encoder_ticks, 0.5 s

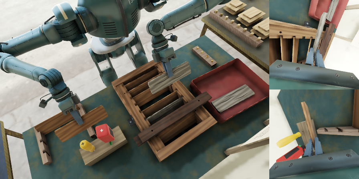R joints 104 102 -107 139 -120 60 -46, 385 -372 125, 62 0 -79, -79 1 -62, 7. L joints 105 29 -102 132 -122 86 16, 415 66 154, 63 -2 -78, 78 0 63, 7. Torso joints 336. Base. Camera 708 -236 743, -46 19 -87, 51 86 -8
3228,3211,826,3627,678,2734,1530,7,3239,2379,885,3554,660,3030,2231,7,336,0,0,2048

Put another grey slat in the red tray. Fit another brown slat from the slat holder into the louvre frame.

3195,2870,834,3630,572,2850,1885,0,3243,2601,830,3478,615,2853,1976,0,336,0,0,2048
